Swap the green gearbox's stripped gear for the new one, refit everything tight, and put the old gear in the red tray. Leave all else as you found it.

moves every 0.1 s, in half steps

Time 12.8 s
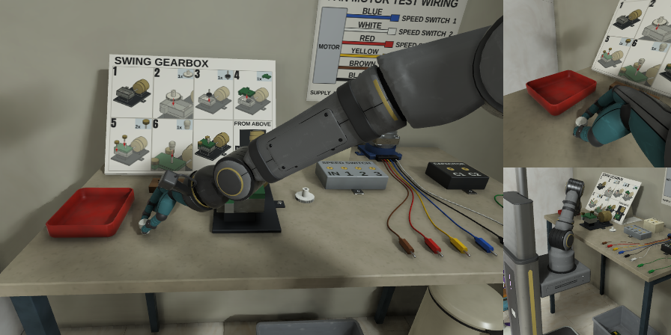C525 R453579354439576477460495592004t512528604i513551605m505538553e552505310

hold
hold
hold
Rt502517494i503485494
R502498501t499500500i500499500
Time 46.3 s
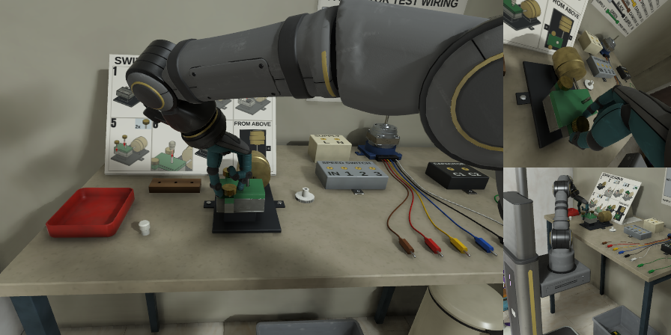C525 R489562358500600501580500560018t513519605i513560606m505537562e537509299

hold
Ri501492499
Rt500503499
Rt500508498i501492498
Rt501514496i502488496m500500497
Rt501517495i502484495
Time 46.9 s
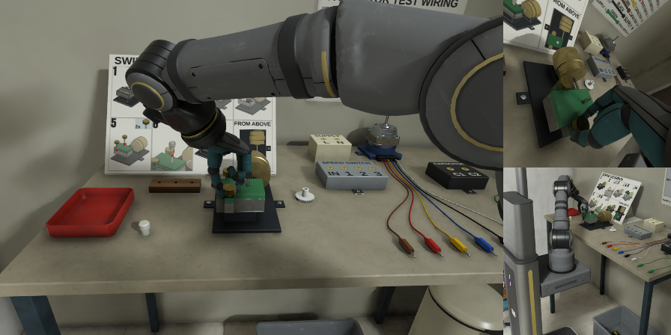C525 R489562358500600500579500561011t513522605i513554606m505537561e537509299

Ri502485495
R503498502500478500500t502516495m500500497
R503498502500432500500
R503498502500390500500m500500497
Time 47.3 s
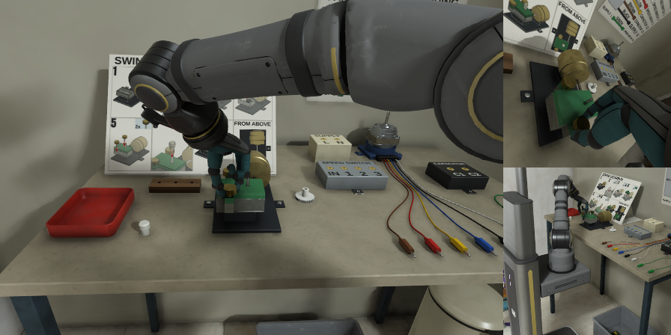C525 R489562358500600500570500572010t513522605i513554605m506537558e540506298

R503498502500366500500
R502498501500360500500m500500498
R502498501500358500500
R501498498499364502500t499516496m500500498
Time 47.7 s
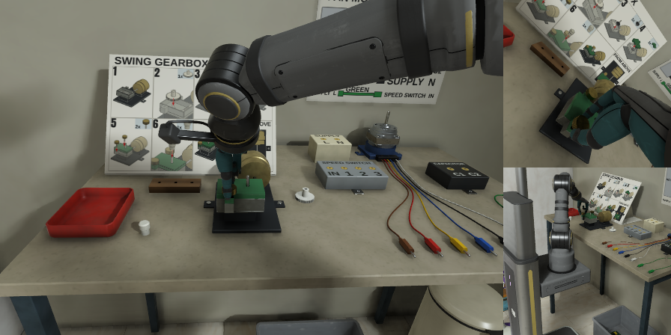C525 R489562358500600500505500600010t514522605i513554605m506537556e557497291

R503498499499378502500
R502498501501392503500
R503498502501400503500t499513496m500501498
R503498502501402503500
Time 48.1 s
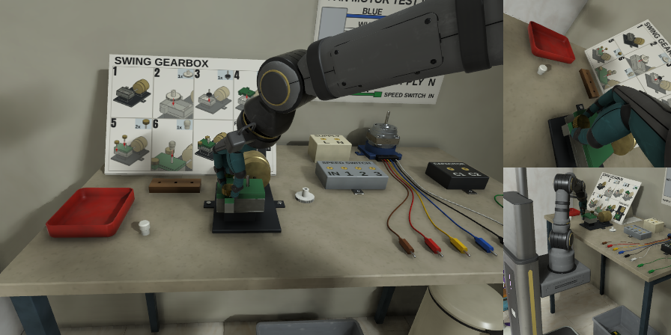C525 R489562358501600499430501572010t514524605i512556606m506537554e564495289

R501498503501402503500
R501498503501392503500
R502498501499376502500
R502498501499364502500
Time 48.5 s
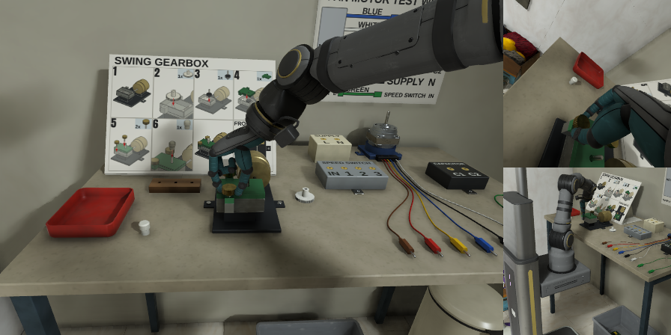C525 R489562358502600501401501515010t514524604i512556606m506538552e562497297

R502498501498358503500
R502498501498356503500
R502498501496356502500
R504498501497388501500
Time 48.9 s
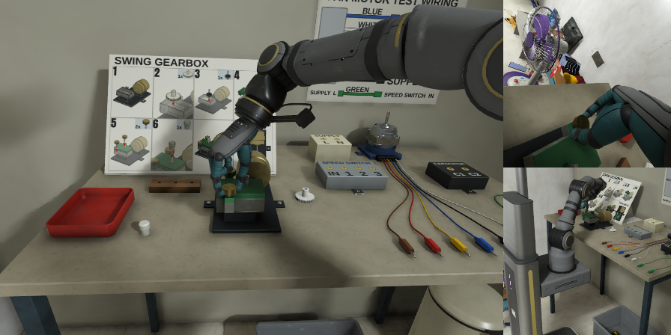C525 R488562358500600501426501433010t514524605i512555606m506538552e554509316

R504498501497436501500t498514496i503483495
hold
hold
hold
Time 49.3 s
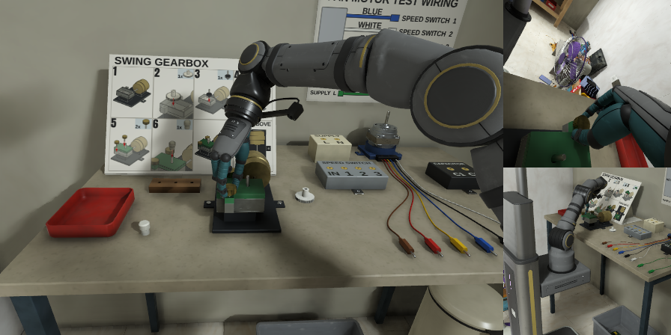C525 R489562358500600500447500415010t512524604i513555606m506538552e550515322

R502498501500502500500t500513496i502484495
R502498501500516500500t500506498i501492498
R502498501500538500500t501500500i500501500
R502498501501574498500t500499500
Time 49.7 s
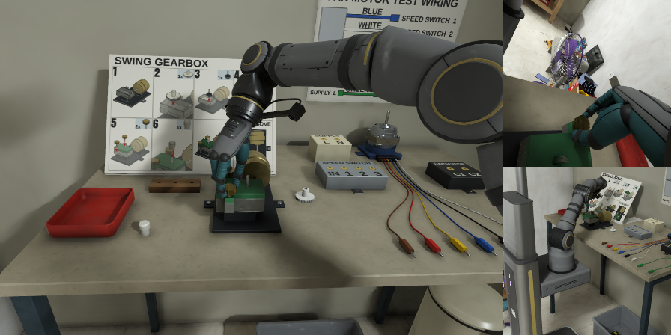C525 R488562358500600500439500420012t512523604i513556606m506538552e551513320

R502498501501606498500t500499500i500502500
R502498501500626500500t500498500i500502500
R504498501502634501500t500497500i500503500
R504498501502636501500t501496500i500503500m500499504
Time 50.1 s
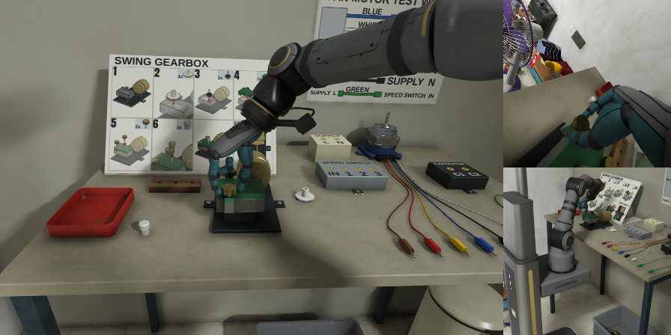C525 R488562358501600500402501478015t512521605i513559606m506538552e560501306

R504498501502636501500t501498500m500499505
R502498501502624501500i500501499
R500498500502610501500i500500499m500500505
R500498500502600501500m500500505
